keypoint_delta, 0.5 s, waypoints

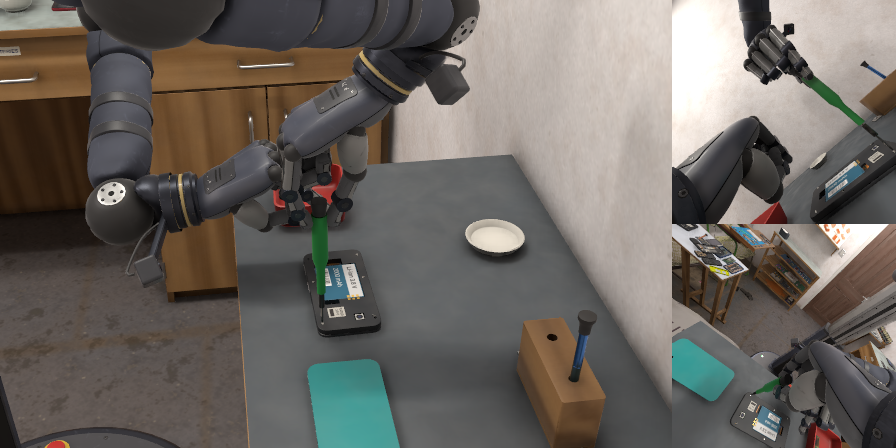R -16 463 710, -2 100 0, -98 -2 -19, 1, tips 16 37 124, 16 62 125, 7 45 63, -10 43 56, -22 42 51. L -18 528 823, 85 49 20, -51 86 5, 0, tips 21 -44 81, 17 -48 124, 6 -44 74, -10 -40 66, -23 -38 60. Base. Camera 1489, 0 56 83, 100 1 0

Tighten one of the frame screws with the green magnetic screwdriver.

R500499501496500499505501500t502519492i503482494m500500500r500499500l501499501 L500500500t500500500i500500501m500500501r500500500l500500500 B500500500
